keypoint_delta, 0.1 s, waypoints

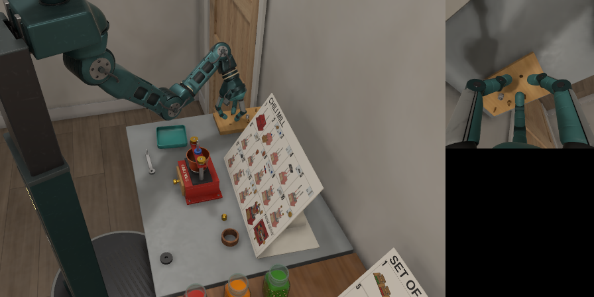R 60 958 1250, 0 100 0, -70 0 71, 32, tips 0 -25 152, 21 12 152, -21 12 152. Base. Camera 1025, 2 67 74, 100 -3 0

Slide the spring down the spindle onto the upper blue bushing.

R515500510503500497497500503t500500500i500500500m500500500 B500500500
